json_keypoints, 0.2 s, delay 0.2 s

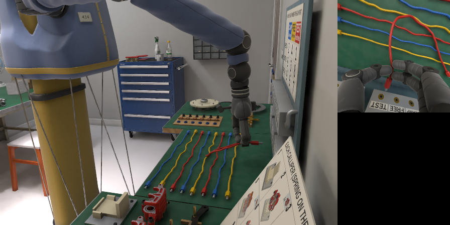R 876 -121 90, 7 2 -100, -36 93 -1, 0, tips 0 -15 159, 15 5 160, -15 6 160. Base. Camera 1048 -1067 499, -42 86 -29, 90 43 -5
{"arm": {"points": [866.9, -122.8, 210.1, 879.4, -130.2, 90.5, 872.3, -111.5, 90.3], "thumb": [0.0, -14.9, 158.6], "index": [15.2, 5.4, 159.7], "middle": [-15.2, 5.9, 160.2]}, "base": [0.0, 0.0, 0.000]}

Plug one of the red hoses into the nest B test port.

{"arm": {"points": [888.6, -126.4, 210.3, 898.7, -133.7, 90.5, 891.2, -115.0, 90.4], "thumb": [0.0, -9.6, 155.6], "index": [15.2, 2.4, 157.9], "middle": [-15.2, 2.0, 158.3]}, "base": [0.1, 0.0, 0.000]}
